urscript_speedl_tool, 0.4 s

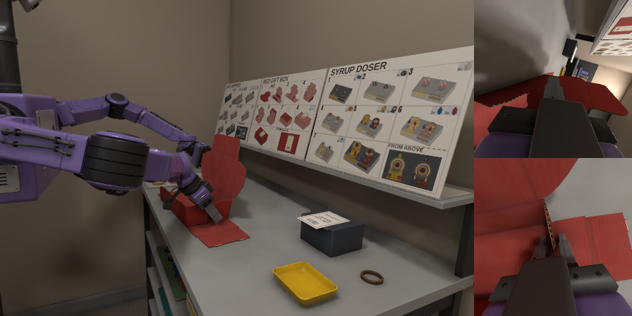R -64 344 854, 50 82 29, 50 0 -87, 25. L -85 242 1096, 62 40 -67, 27 -91 -30, 0. Base. Camera 1225, 0 18 98, 100 -2 0

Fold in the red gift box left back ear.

speedl(in_tool([0.000, 0.000, 0.000, 0.00, 0.00, 0.00]), a=5) # right
rq_move(187) # right
speedl(in_tool([-0.058, 0.015, -0.018, 0.01, -0.13, 0.05]), a=5) # left
rq_move(255) # left
set_base([0.000, 0.000, 0.000])
